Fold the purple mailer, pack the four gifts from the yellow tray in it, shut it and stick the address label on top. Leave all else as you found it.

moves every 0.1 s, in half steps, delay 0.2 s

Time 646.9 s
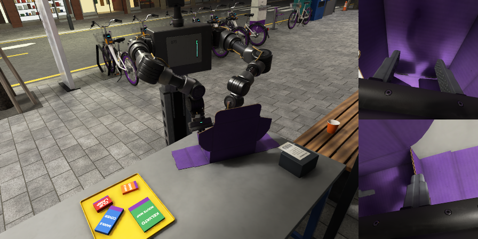C530 R522667476519585452403509477000e464570486 L547669493482598494510495401056e600580538

R500506500 L526452506487560476500
L535462508487562476500
L545472512487562476500
L551484514487560476500
L555494515487560476500
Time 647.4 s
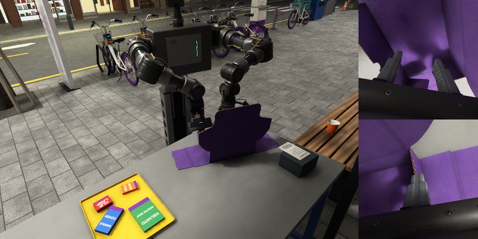C530 R522667476519585452403509477000e464570486 L554656495499599486454487412056e601567537

L555498515487560476500e533472520
L558500515487560476500
L557500514487560476500
L555502515488560477500
L555508515488558477500
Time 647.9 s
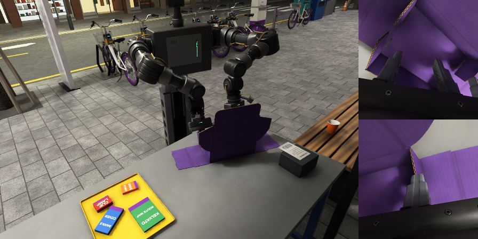C530 R522667476519585452403509477000e464571486 L567655498508596472415492447056e610561542

L555530515490542484500
L551552514493526489500
L532544509
L513522503498504499500
hold
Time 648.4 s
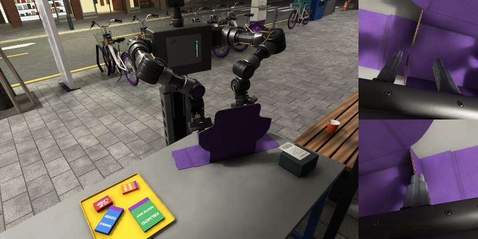C530 R522667476519585452403509477000e464571486 L578661501509592463403500476056e620566549

hold
hold
hold
hold
L500500500
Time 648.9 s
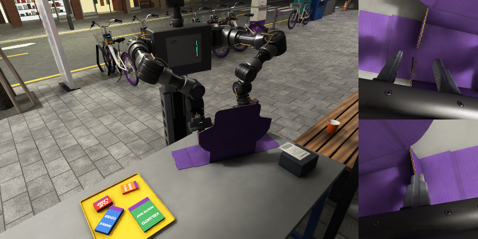C530 R522667476519585452403509477000e464571486 L579663501509592462403500477056e620566550

hold
hold
L500500500
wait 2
R499508502 L498546496500498500500
R499510504 L498590493500496500500e482566490
R499510504 L501600490e478570489
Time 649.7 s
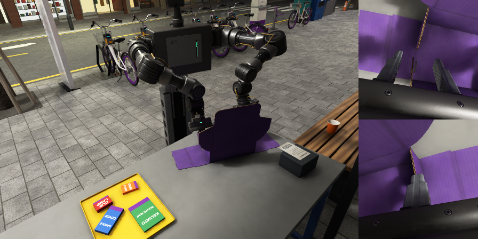C530 R522668476519585452403509477000e464571486 L579667501509592463403500476056e620568550

L505574481500498500500
L508546475
L509532471
L510522467
L510516464
